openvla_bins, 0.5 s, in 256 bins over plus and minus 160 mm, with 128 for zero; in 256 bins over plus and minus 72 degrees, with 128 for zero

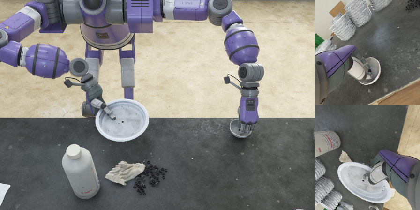R -160 49 1141, 78 54 -32, -19 68 70, 0, tips 17 41 122, 21 55 125, 6 54 123, -12 51 121. L 319 91 1210, 0 67 74, 1 -74 67, 5, tips 15 -32 124, 16 -60 126, 6 -43 75, -10 -40 66. Camera 1003, 1 -65 -76

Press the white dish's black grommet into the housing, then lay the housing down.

128 128 128 128 128 128 0 128 128 128 128 128 128 128 128 128 128 128 128 128 128 128 128 128 128 0 128 126 128 128 130 128 128 128 128 128 128 129
